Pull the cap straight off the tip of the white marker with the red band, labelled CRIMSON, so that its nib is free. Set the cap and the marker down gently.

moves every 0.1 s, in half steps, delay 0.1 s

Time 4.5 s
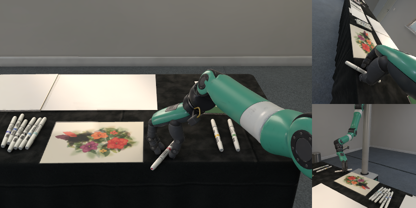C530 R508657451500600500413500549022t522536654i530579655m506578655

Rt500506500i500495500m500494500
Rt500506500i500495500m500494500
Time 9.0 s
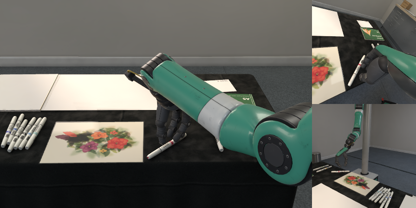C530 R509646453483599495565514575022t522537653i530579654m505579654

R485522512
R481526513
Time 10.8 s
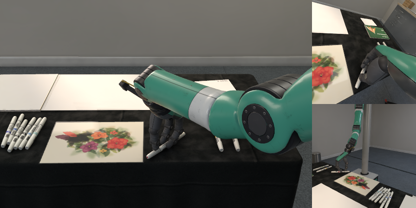C530 R505655457483598496565515575021t522536653i531578655m505577653

R505536492t498496500i497508500m503512503
R508536493502500495500t498490500i497513500m503518503
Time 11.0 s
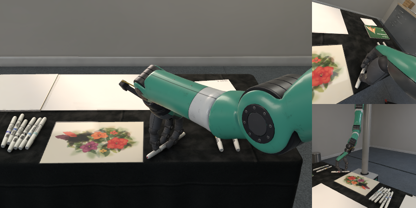C530 R505655457483598496565515575021t522536653i531578655m505577653

R511536496t498489500i496515500m504520503
R515534499504500494500t498488501i496514500m504520503
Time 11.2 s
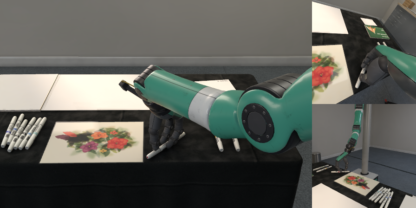C530 R505655457483598496565514575025t522535652i531582654m505579653

R514534497t498489501i495512500m504521504
Rt498492501m504518504
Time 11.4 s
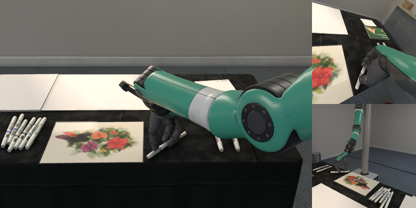C530 R505655458484599497565513575037t522529652i531589654m506584652

R509534490501500496500i495505500
Ri495504501m504517505
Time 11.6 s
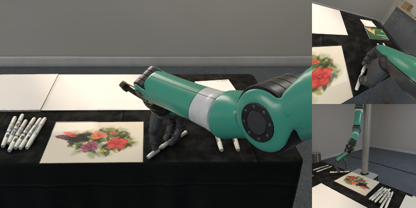C530 R505655459484599498565512575040t521528652i531591654m506586652

Rt498494502i494501501m505515505
Ri494500501
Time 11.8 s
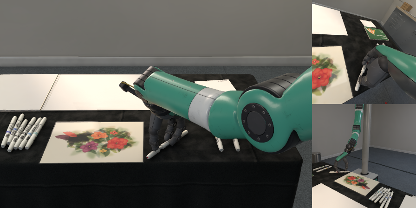C530 R506655459485599498565511575044t521527652i531594654m506589653

Ri494499500
Ri494498499m505514505
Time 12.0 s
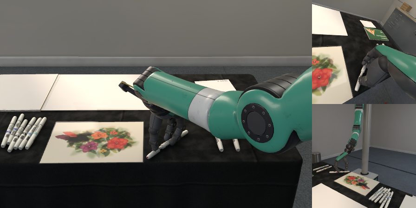C530 R506655459485599498565511575044t521527653i531594655m506589653

R509530490496500499500i494497499
R512522491491500503500t499495501i494496499
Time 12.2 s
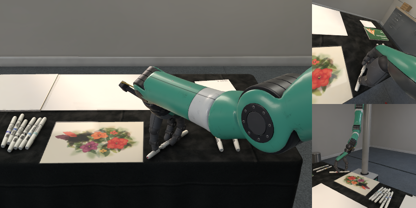C530 R506655459485599498565511575044t521527653i531593655m506589654

R516516496489500506500i494495499m505514505
R522512503489500506500t501504499i494494499
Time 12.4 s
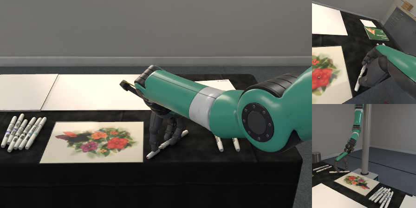C530 R506655459484599496564513575048t520522654i531593655m506589654

R529512511t501505499i494493499
R531512516t501505499i493493499
